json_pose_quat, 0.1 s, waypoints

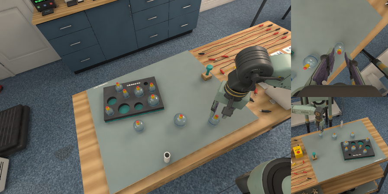R 485 -38 115, 0 0 -100, -70 -71 0, 31. Base. Camera 296 251 624, 57 -5 -82, -25 -96 -11
{"arm": {"position": [0.485, -0.038, 0.115], "rotation": [0.001, 0.925, -0.381, 0.001], "gripper": 0.031}, "base": [0.000, 0.000, 0.000]}

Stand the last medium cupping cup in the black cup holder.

{"arm": {"position": [0.485, -0.037, 0.092], "rotation": [0.001, 0.924, -0.382, -0.001]}}
